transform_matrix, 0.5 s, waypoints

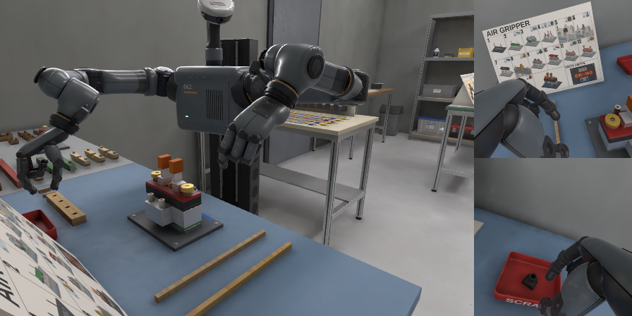R 703 -63 103, 12 17 -98, 83 -56 0, 12, tips 17 27 123, 25 67 125, 6 43 74, -13 41 66. L 571 364 191, -7 -37 -93, -100 6 5, 20, tips 17 -21 124, 26 -71 125, 6 -44 75, -13 -40 67. Base. Camera 1068 626 375, -85 -44 -30, -46 89 0
right matrix: 0.550 0.827 0.117 0.703 0.810 -0.563 0.167 -0.063 0.204 0.003 -0.979 0.103; gripper: 0.012; thumb: 0.017 0.027 0.123; index: 0.025 0.067 0.125; middle: 0.006 0.043 0.074; ring: -0.013 0.041 0.066
left matrix: -0.042 -0.997 -0.066 0.571 -0.928 0.064 -0.368 0.364 0.371 0.046 -0.928 0.191; gripper: 0.020; thumb: 0.017 -0.021 0.124; index: 0.026 -0.071 0.125; middle: 0.006 -0.044 0.075; ring: -0.013 -0.040 0.067
base: 0.000 0.000 0.000

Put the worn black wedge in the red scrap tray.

right matrix: 0.552 0.827 0.110 0.626 0.810 -0.563 0.165 -0.056 0.198 -0.003 -0.980 0.161; gripper: 0.013; thumb: 0.017 0.026 0.124; middle: 0.006 0.044 0.074
left matrix: -0.042 -0.997 -0.065 0.571 -0.928 0.063 -0.367 0.364 0.370 0.045 -0.928 0.191; thumb: 0.017 -0.020 0.124; ring: -0.013 -0.040 0.066
